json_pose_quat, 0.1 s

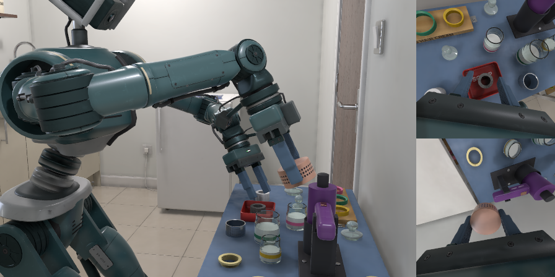R 555 -286 229, 45 -5 -89, 9 100 -1, 56. L 468 84 68, 46 -27 -85, -50 -87 0, 53. Base. Camera 544 -1045 435, -18 96 -20, 98 18 0
{"right": {"position": [0.555, -0.286, 0.229], "rotation": [0.234, 0.040, 0.971, -0.016], "gripper": 0.056}, "left": {"position": [0.468, 0.084, 0.068], "rotation": [0.072, 0.929, -0.247, 0.267], "gripper": 0.053}, "base": [0.000, 0.000, 0.000]}

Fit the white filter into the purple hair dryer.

{"right": {"position": [0.555, -0.286, 0.228], "gripper": 0.047}, "left": {"position": [0.469, 0.120, 0.074], "rotation": [0.053, 0.944, -0.182, 0.272]}}
